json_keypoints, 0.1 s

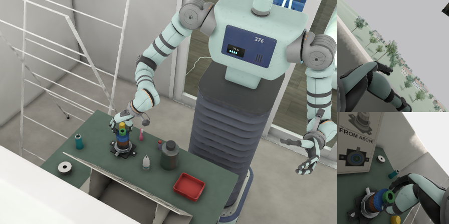R 420 -337 114, 0 1 -100, 43 -90 -1, 37, tips 12 15 104, 20 64 105, 5 64 105. L 475 261 406, 64 -75 14, -76 -65 -1, 81, tips 13 10 103, 18 -89 104, 3 -89 105. Base. Camera 1198 174 1188, -64 -27 -72, -44 90 6
{"right": {"points": [420.1, -338.1, 233.5, 407.7, -311.5, 113.8, 431.9, -362.8, 113.3], "thumb": [12.4, 14.6, 104.5], "index": [20.2, 64.0, 105.4], "middle": [5.3, 64.0, 105.0]}, "left": {"points": [398.0, 351.3, 389.3, 437.0, 228.2, 405.4, 513.4, 293.7, 406.6], "thumb": [12.7, 10.3, 103.3], "index": [17.8, -89.0, 104.3], "middle": [3.4, -89.5, 105.3]}, "base": [0.0, 0.0, 0.000]}

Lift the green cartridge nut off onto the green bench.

{"right": {"points": [420.2, -336.8, 233.6, 407.7, -311.2, 113.7, 431.7, -362.8, 113.6], "thumb": [12.4, 14.7, 104.5], "index": [19.6, 64.2, 105.5], "middle": [5.2, 63.8, 104.9]}, "left": {"points": [397.9, 351.0, 389.4, 436.7, 227.8, 405.5, 513.2, 293.2, 406.8]}, "base": [0.2, -0.1, 0.000]}
